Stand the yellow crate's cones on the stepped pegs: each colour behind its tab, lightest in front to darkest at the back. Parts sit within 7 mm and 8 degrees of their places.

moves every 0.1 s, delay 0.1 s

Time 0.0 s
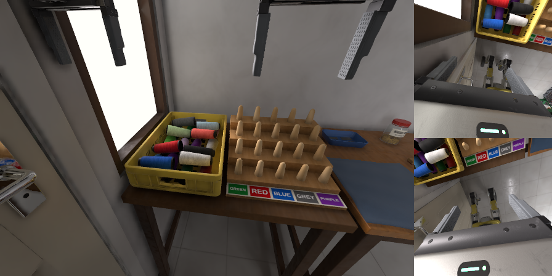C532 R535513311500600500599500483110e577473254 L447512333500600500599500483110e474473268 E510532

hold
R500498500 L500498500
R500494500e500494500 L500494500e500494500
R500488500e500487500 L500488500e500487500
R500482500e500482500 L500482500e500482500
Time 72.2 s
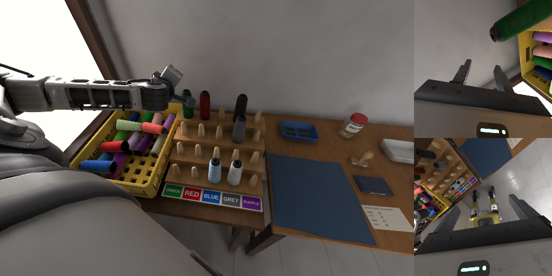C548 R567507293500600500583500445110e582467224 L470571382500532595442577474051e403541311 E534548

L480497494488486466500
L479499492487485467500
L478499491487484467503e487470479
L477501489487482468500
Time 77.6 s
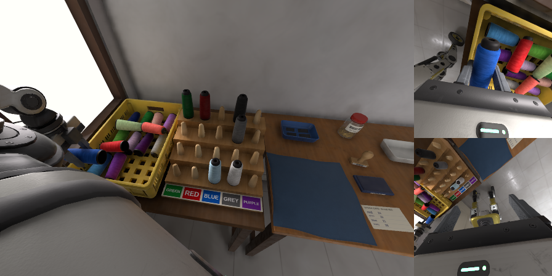C548 R567507293500600500583500445110e582467224 L408603321509600500506499600042e389501271 E534548

L543454497e507485485
L549460504
L554466510500504499500
L557473515501510499500
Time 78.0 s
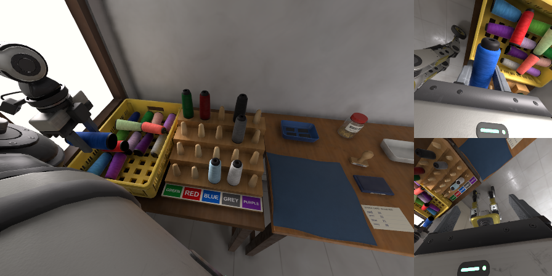C548 R567506293500600500583500445110e582467224 L427583320509600500507500600042e393493264 E534548

L558479518502516499500
L558483520504520498500
L556487522508525496500
L554490523511528495500
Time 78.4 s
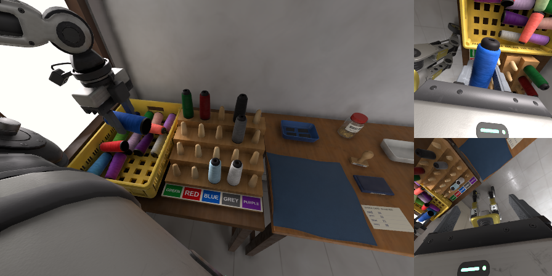C548 R567506293500600500583500445110e582467224 L452574328510599502532495594042e393498281 E534548

L552492523515529494500
L550494524518529493500
L547496525521528494500
L545497526524527494500
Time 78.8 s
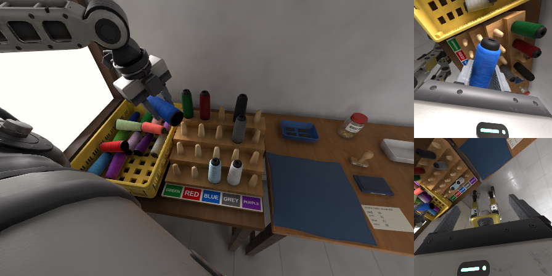C548 R567506293500600500583500445110e582467224 L475571338523596518568471567042e395515299 E534548

L544499525526526495500
L542499525527526497500e517546519
L539501524529525499500e518535514
L537502523531523501500e514527510
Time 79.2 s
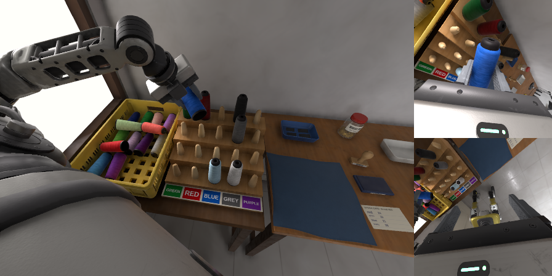C548 R567507293500600500583500445110e582467224 L494571350540582541584449520042e402538310 E534548

L533503519533522502500e512524505
L529504516534520503500e508521501
L525506512535518505500
L522507509536516506500
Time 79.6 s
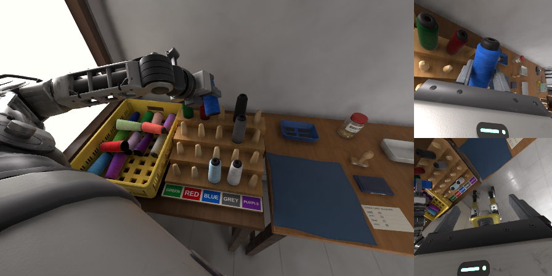C548 R567506293500600500583500445110e582467224 L507573358553558562584456469042e407549313 E534548

L518509507535512506500
L515511504533509505500
L511514502529506504500
L507518500524503503500
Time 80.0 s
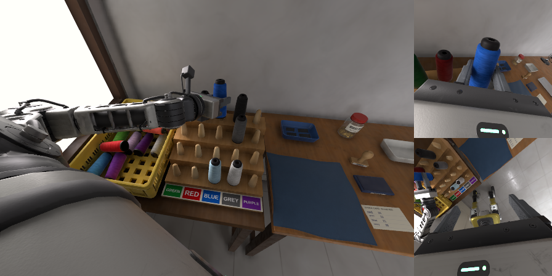C548 R567506293500600500583500445110e582467224 L515577361561528574579488440042e410560310 E534548

L504521500515501501500
L502522500507501500500
L501513500
L500504500
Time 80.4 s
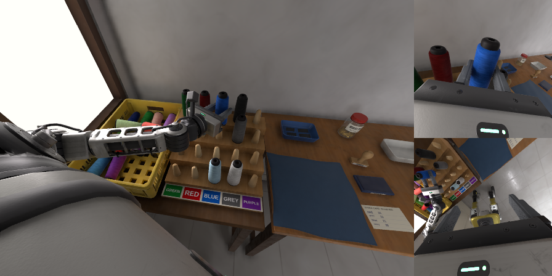C548 R567506293500600500583500445110e582467224 L517586361562514577578501437042e412571304 E534548

hold
hold
L500509500499499498500
L500520500498499495500
L500527500499500495500e505516487
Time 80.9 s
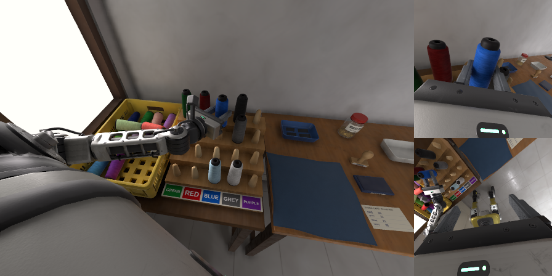C548 R567506293500600500583500445110e582467224 L517590361562514577578498438042e413573303 E534548

L500529500499500497500
L500528500
L500523500
L500517499
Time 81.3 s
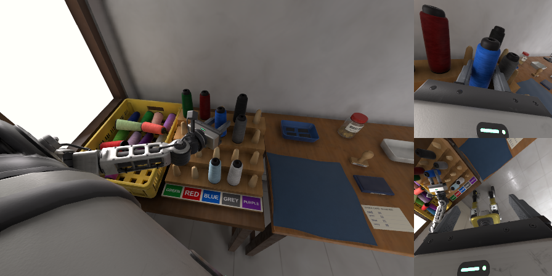C548 R567506293500600500583500445110e582467224 L517603361562512577578495438042e416581296 E534548

L500511499500500500513
L500506499
L500502500
hold
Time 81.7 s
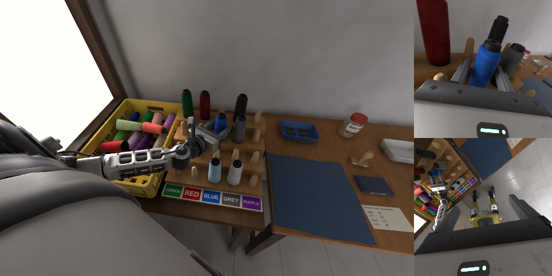C548 R567506293500600500583500445110e582467224 L517606361562512577578495438055e416583294 E534548

hold
hold
L498491498
L495482493
L486479486502500502500
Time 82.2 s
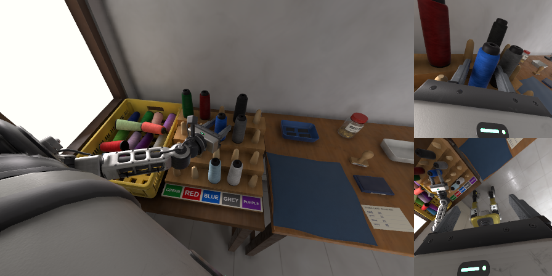C548 R567506293500600500583500445110e582467224 L516603360562512577578494438055e416582294 E534548

L477481480504501506500e473472502
L470487479509503517500e469458508
L466493482514505527500e471448513
L467498486516507533500
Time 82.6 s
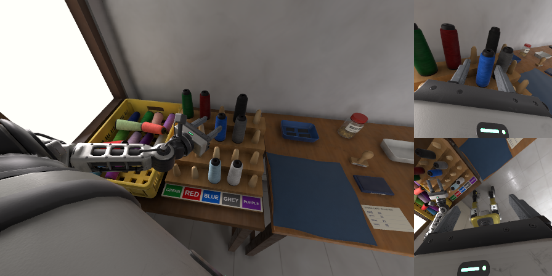C548 R567507293500600500583500445110e582467224 L505596352562516577575515436055e405570296 E534548

L469501490516509535503
L471502492516511535500
L472503493515512535504
L472504494514514535500
